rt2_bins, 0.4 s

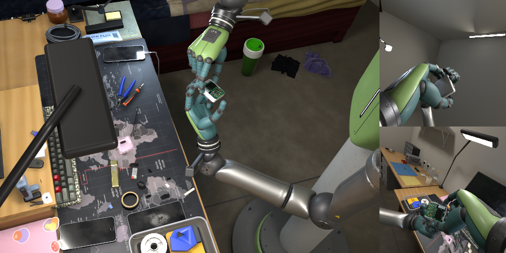R 486 76 343, -11 38 -92, 35 88 33, 27, tips 16 18 124, 16 75 125, 6 45 63, -10 42 56, -22 41 51. L 474 90 324, -28 -23 93, -89 42 -17, 65, tips 15 -7 125, 24 -87 126, 6 -87 125, -10 -40 66, -21 -39 60. Camera 396 734 1144, 10 -54 -83, -96 -28 7

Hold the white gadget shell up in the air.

0 128 128 128 128 128 128 223 128 128 128 128 128 128 128 128 128 128 128 128 128 128 128 128 128 129 128 128 128 92 128 125 128 128 131 128 128 132 128 128 128 128 128 128 128
